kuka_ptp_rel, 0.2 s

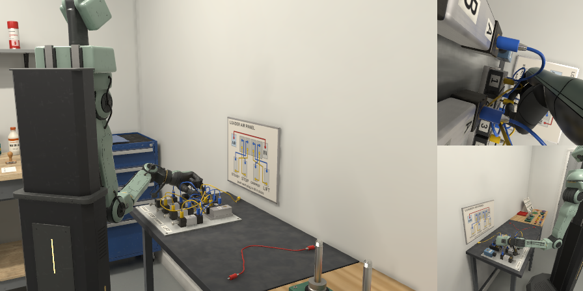R joints 2 5 100 -63 -66 -6, 583 -237 70, -15 -89 -44, 97 -20 9, 0, tips 22 41 129, 24 67 131, 8 54 75, -13 52 67. Torso joints 668. Base. Camera -1187 -768 651, 95 24 -19, 25 -97 0

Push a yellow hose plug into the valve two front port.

PTP_REL {A1 -0.02, A2 -0.05, A3 -0.97, A4 -0.33, A5 0.51, A6 1.29}
GRIP(0.0)
